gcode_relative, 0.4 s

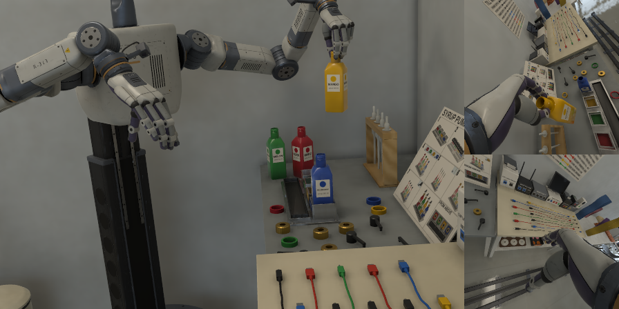R 561 -279 352, 0 0 -100, 98 17 0, 96, tips 15 -12 123, 21 106 124, 4 106 125, -13 107 122, -28 104 102. L 468 440 436, 4 -1 -100, -91 41 -4, 21, tips 15 -28 124, 23 -64 126, 6 -64 125, -10 -43 56, -22 -42 51. Base. Camera 1461 -847 587, -73 63 -26, 67 74 -9

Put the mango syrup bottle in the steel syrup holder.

T2 G91 G1 X4.9 Y-60.2 Z-12.7 A0.1 B0.2 C-14.9 S6.0
